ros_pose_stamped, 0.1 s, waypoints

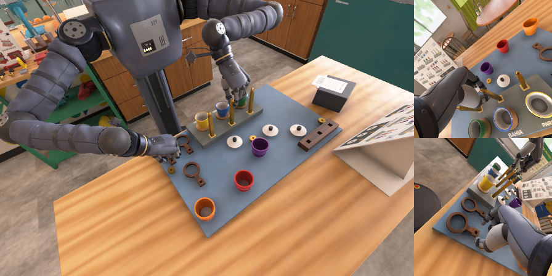R 464 -193 51, 0 2 -100, 5 100 2, 21, tips 15 21 124, 15 72 125, 6 44 74, -10 41 66, -22 38 60. L 489 77 145, 0 0 -100, -100 2 0, 0, tips 16 -37 124, 17 -57 125, 7 -45 63, -10 -43 56, -22 -41 51. Base. Camera 860 -269 589, -54 32 -78, 61 78 -10
right_pose: {position: {x: 0.4636, y: -0.1930, z: 0.0513}, orientation: {x: 0.024, y: 1.000, z: 0.011, w: 0.001}}
right_gripper: {position: 0.0213}
right_thumb: {thumb_x: 0.0150, thumb_y: 0.0215, thumb_z: 0.1239}
right_index: {index_x: 0.0152, index_y: 0.0719, index_z: 0.1255}
right_middle: {middle_x: 0.0061, middle_y: 0.0437, middle_z: 0.0742}
right_ring: {ring_x: -0.0098, ring_y: 0.0406, ring_z: 0.0661}
right_little: {little_x: -0.0216, little_y: 0.0384, little_z: 0.0596}
left_pose: {position: {x: 0.4887, y: 0.0765, z: 0.1452}, orientation: {x: 0.699, y: -0.715, z: 0.002, w: 0.001}}
left_gripper: {position: 0.0000}
left_thumb: {thumb_x: 0.0161, thumb_y: -0.0366, thumb_z: 0.1241}
left_index: {index_x: 0.0167, index_y: -0.0571, index_z: 0.1255}
left_middle: {middle_x: 0.0066, middle_y: -0.0449, middle_z: 0.0626}
left_ring: {ring_x: -0.0103, ring_y: -0.0431, ring_z: 0.0559}
left_little: {little_x: -0.0221, little_y: -0.0414, little_z: 0.0508}
base: {forward: 0.0000, left: 0.0000, turn_left: 0.000}

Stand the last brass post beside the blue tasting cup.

right_pose: {position: {x: 0.4635, y: -0.1931, z: 0.0515}, orientation: {x: 0.024, y: 1.000, z: 0.011, w: 0.001}}
right_gripper: {position: 0.0208}
right_thumb: {thumb_x: 0.0151, thumb_y: 0.0214, thumb_z: 0.1239}
right_index: {index_x: 0.0145, index_y: 0.0712, index_z: 0.1251}
right_middle: {middle_x: 0.0060, middle_y: 0.0444, middle_z: 0.0742}
right_ring: {ring_x: -0.0099, ring_y: 0.0409, ring_z: 0.0662}
right_little: {little_x: -0.0214, little_y: 0.0384, little_z: 0.0597}
left_pose: {position: {x: 0.4884, y: 0.0762, z: 0.1409}, orientation: {x: 0.699, y: -0.715, z: 0.002, w: 0.002}}
left_thumb: {thumb_x: 0.0200, thumb_y: -0.0636, thumb_z: 0.1120}
left_index: {index_x: 0.0209, index_y: -0.0301, index_z: 0.1124}
left_middle: {middle_x: 0.0065, middle_y: -0.0449, middle_z: 0.0625}
left_ring: {ring_x: -0.0103, ring_y: -0.0428, ring_z: 0.0558}
left_little: {little_x: -0.0211, little_y: -0.0399, little_z: 0.0523}
base: {forward: -0.0003, left: 0.0000, turn_left: 0.000}
